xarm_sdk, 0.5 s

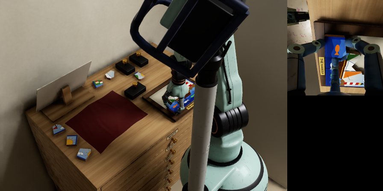R 276 -100 38, -1 0 -100, 90 -44 -1, 48, tips 0 -32 146, 28 15 147, -26 16 146. Base. Camera -316 697 1027, 52 -51 -69, -70 -71 0
arm.set_servo_cartesian([275.9, -99.7, 37.7, -179.6, 0.1, 64.0])
arm.set_gripper_position(285)
arm.move_thumb(0.0, -32.4, 146.4)
arm.move_index(28.3, 15.3, 146.9)
arm.move_middle(-26.4, 15.9, 146.4)
base.move(0.0, 0.0, 0.0)

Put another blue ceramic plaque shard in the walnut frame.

arm.set_servo_cartesian([275.7, -100.4, 37.6, -179.6, 0.1, 64.0])
arm.set_gripper_position(315)
arm.move_thumb(0.0, -35.8, 146.6)
arm.move_index(30.7, 17.4, 147.0)
arm.move_middle(-29.4, 17.9, 146.4)
base.move(0.0, -0.2, 0.0)
